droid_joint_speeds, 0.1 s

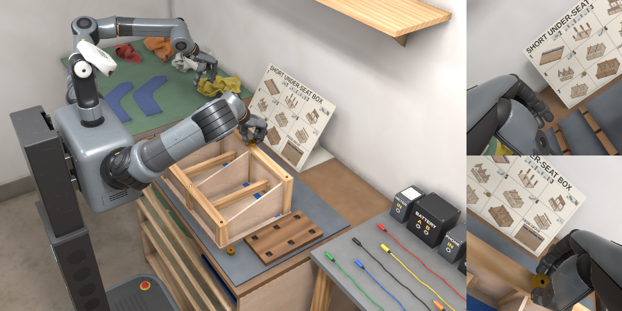R joints 131 63 -128 126 70 -48 96, 565 -96 216, 0 0 -100, 100 -3 0, 19, tips 17 26 123, 25 62 124, 6 62 124, -14 43 57. L joints 121 89 -116 97 -83 52 -149, 600 276 275, 0 0 -100, -100 -2 0, 54, tips 17 13 122, 24 -58 126, 6 -57 124, -12 -33 68. Torso joints 648. Base. Camera -204 -1165 1196, 42 66 -62, 84 -54 1

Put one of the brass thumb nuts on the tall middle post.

[0.01, -0.37, 0.18, -0.17, 0.43, -0.71, 0.94, 0.96, 0.000, 0.000, 0.000, 0.000, 0.000, 0.000, 0.000, 0.000, 0.000, 0.000, 0.000, 0.000, 0.01, 0.00, 0.00, 0.01, -0.01, 0.01, 0.01, 0.44, 0.000, 0.000, 0.000, 0.000, 0.000, 0.000, 0.000, 0.000, 0.000, 0.000, 0.000, 0.000, -0.001, 0.000, 0.000, 0.00]
